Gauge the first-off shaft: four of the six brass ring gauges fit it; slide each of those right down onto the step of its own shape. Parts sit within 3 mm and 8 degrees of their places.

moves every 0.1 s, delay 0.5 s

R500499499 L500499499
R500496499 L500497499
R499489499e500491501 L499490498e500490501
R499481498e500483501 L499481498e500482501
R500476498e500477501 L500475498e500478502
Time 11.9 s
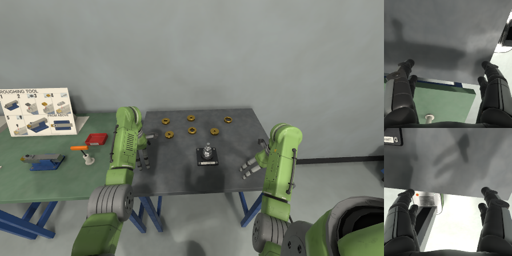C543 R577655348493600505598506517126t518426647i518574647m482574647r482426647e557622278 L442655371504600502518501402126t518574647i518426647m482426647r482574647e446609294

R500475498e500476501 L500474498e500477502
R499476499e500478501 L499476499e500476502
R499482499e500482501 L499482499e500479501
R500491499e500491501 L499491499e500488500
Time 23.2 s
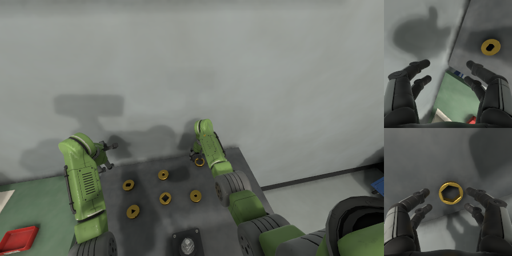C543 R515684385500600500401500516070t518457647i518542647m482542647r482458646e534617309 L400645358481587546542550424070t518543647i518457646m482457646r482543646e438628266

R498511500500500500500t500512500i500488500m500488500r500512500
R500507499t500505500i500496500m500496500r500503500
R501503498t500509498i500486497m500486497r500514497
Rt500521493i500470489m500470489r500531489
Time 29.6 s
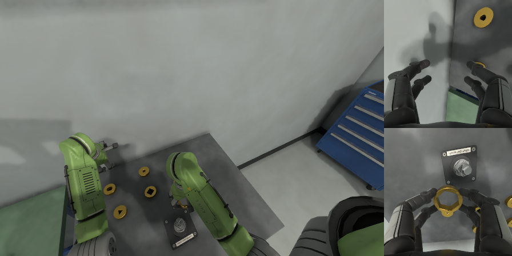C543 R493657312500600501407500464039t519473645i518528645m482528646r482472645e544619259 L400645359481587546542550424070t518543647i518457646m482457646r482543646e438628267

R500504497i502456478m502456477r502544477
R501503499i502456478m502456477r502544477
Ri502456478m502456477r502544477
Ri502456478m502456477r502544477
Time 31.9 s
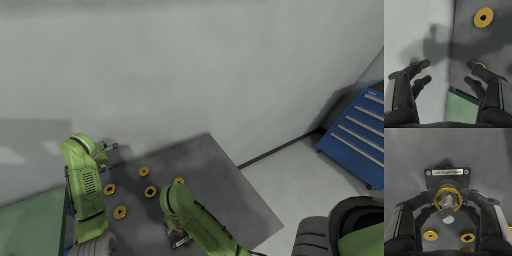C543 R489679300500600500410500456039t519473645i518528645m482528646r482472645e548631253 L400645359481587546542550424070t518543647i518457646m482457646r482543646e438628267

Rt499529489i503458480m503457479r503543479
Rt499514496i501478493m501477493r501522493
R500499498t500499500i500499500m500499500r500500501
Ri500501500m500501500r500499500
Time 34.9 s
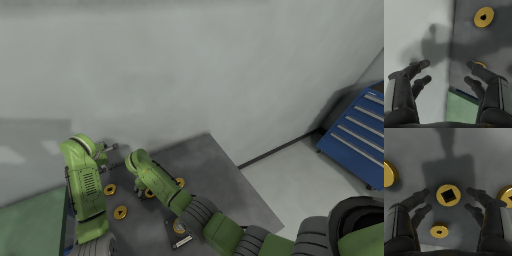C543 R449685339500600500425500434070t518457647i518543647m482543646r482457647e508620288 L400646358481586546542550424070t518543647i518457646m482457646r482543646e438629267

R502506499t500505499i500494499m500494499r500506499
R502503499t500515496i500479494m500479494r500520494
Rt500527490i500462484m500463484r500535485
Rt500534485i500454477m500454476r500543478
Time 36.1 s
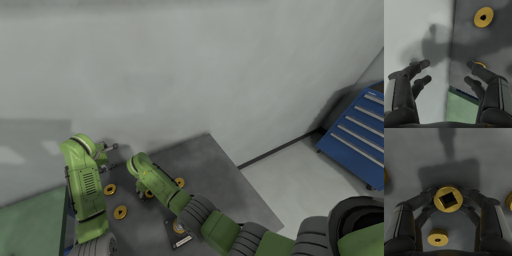C543 R448692340500600500425500434041t519472646i518529646m482527646r482474645e507621289 L400646359481587546542550424070t518543647i518457646m482457646r482543646e438629267

R536464465
R536466465499502499500
R535467466499502499500
R533471467499502499500
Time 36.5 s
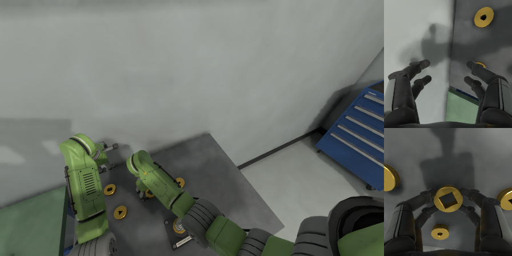C543 R454682335499600500424500435041t519472646i518529646m482527646r482474645e515623282 L400646358481587546543550424070t518543647i518457646m482457646r482543646e438629266

R532477468499502499500
R531485469
R529493471499501499500
R524502476e524496480 Le500501501
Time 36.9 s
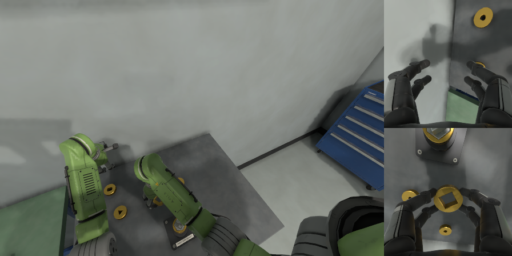C543 R471665319498600501422499437041t519472646i518529646m482527646r482474645e528623270 L400646359481587546542550424070t518543647i518457646m482457646r482543646e438629267

R519510481499501499500
R511514489
R504515496
R500509499500500499500
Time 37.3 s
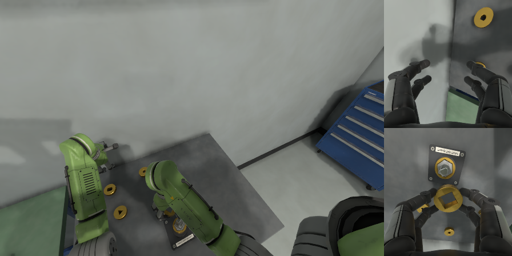C543 R482659307498600501421499439041t519472646i518529646m482527646r482474645e542621259 L400646359481587546542550424070t518543647i518457646m482457646r482543646e438629267

hold
R501499499
hold
hold
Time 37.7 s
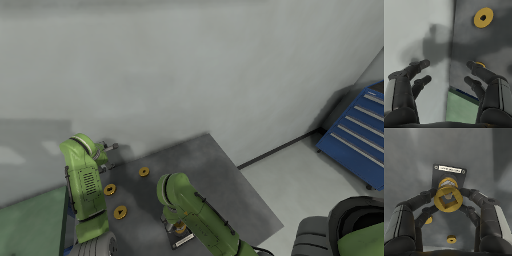C543 R489664301499600500420499440041t519472646i518529646m482527646r482474645e547624255 L400646359481587546542550424070t518543647i518457646m482457646r482543646e437629268

hold
R500502500
R499505500
R500509499
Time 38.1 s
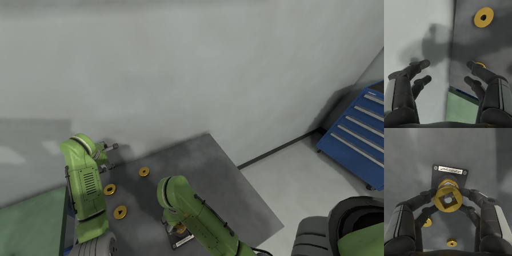C543 R489665301500600500420500440041t519472646i518529646m482527646r482474645e547624254 L400646359481587546542550424070t518543647i518457646m482457646r482543646e438629267

R500512498
R501513499
R501510499
R501509499
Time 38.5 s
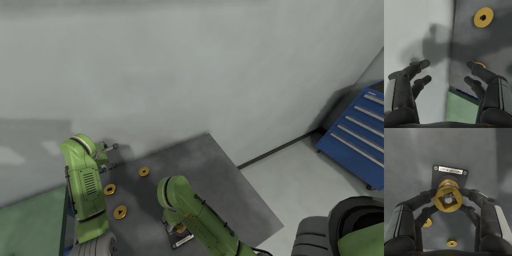C543 R489666301500600500420500440041t519472646i518529646m482527646r482474645e547625255 L400646359481587546542550424070t518543647i518457646m482457646r482543646e438629268

R501508499
R501507499
R501506499i501455477m501457478r501540480
Ri501455477m501457478r501540480
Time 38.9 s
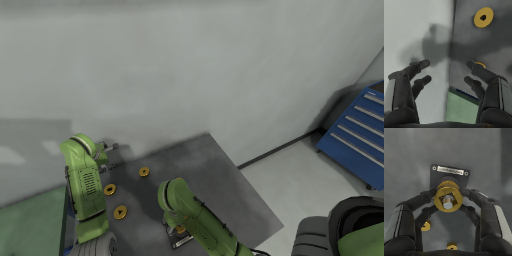C543 R489672301500600500420500440041t519472646i518529646m482527646r482474645e547628254 L400646359481587546542550424070t518543647i518457646m482457646r482543646e438629267

Ri501455477m501457478r501540480
Ri501455477m501457478r501540480
Ri501455477m501457478r501540480
R501501499t499525490i501464485m501466485r501532487 L500501498499501500500
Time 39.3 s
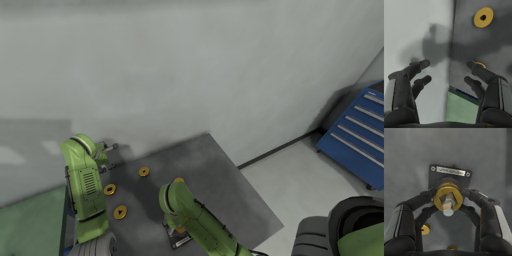C543 R489676301500600500420500440041t519472646i518529646m482527646r482474645e548629254 L400646359481587546542550424070t518543647i518457646m482457646r482543646e438629267

R501500499t500509498i500487497m500487497r500512497 L499509495495506501500
Rt500499500i500500501m500500501r500500501 L498519491490511502500
Rt500499500i500501500m500501500r500499500 L496531486485519503500
R501498499t500499500i500501500m500501500r500499500 L494541482481525503500
R501489499t500499500i500501500m500501500r500499500 L493546480479528502500
R500478499t500495500i500505500m500505500r500494500 L493546481479529500500
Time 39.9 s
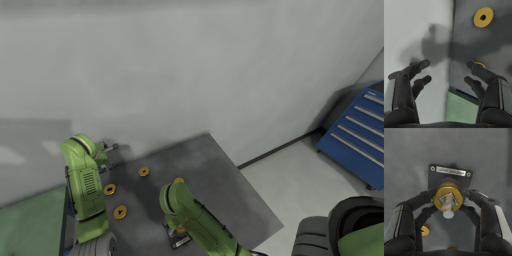C543 R489676301500600500420500440042t519472646i518530646m482528646r482473646e548630254 L400648358482588544539547421070t518543647i518457646m482457646r482543646e437629268

R500470500t499487500i500512500m500513500r500486500 L494544481483528500500
R503468503501501501500t499489500i500510500m500512500r500487500 L496539484488525499500
R510473516504505501500m500508500r500492500 L498529490490517498500
R516480530506509502500 L499519495491510497500
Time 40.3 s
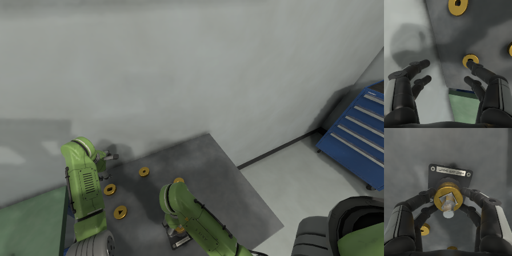C543 R489674301500600500420500440047t519469646i518532646m482531647r482470646e548629254 L398665351491597524507525403070t518543647i518457646m482457646r482543646e435628269

R521488541508512503500 L500509499
R524495546510513503500
R526498548511514504500 L502499499500500500500
R525499547510514505500e497510507
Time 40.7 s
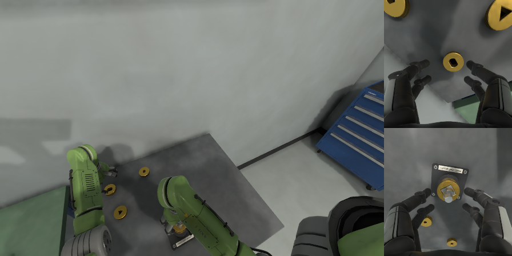C543 R490663303498600502419500441067t519458646i518542647m482542647r482459646e547623255 L396681344498600506474506404070t518543647i518457646m482457646r482543646e432627272

R525499547510514505500e497509509 L501499498
R525499548511514506500e497511511 Le500495501
R524499548511514507500
R524499548510513507500
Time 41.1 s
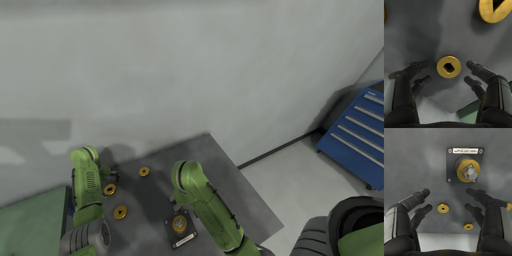C543 R500658324495599516409502459069t518457646i518543646m482543647r482458646e546626256 L395685343500600500468500405070t518543647i518457646m482457646r482543646e431626274

R523500545509513507500
R521501540509512507500
R515505527507508505500
R508508514505505503500
